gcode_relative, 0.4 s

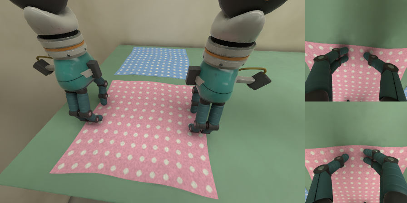R 365 -78 17, 0 -1 -100, -100 -1 0, 35, tips 0 -27 145, 12 26 146, -12 25 146. L 364 177 17, -1 0 -100, 100 0 -1, 36, tips 0 27 145, 12 -26 146, -12 -26 146. Base. Head 7 46. Camera 188 10 241, 69 8 -72, 12 -99 0

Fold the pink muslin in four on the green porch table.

T1 G91 G1 X0.1 Y0.1 Z-2.2 A0.0 B0.0 C0.0 S31.8
T1 M100 (thumb) 0.0 3.4 1.1
T1 M100 (index) 0.0 -3.0 1.0
T1 M100 (middle) 0.0 -2.5 1.1
T2 G91 G1 X0.0 Y0.1 Z-2.0 A0.0 B0.0 C0.0 S31.8
T2 M100 (thumb) 0.0 -2.8 1.1
T2 M100 (index) 0.0 3.9 0.6
T2 M100 (middle) 0.0 3.5 1.0
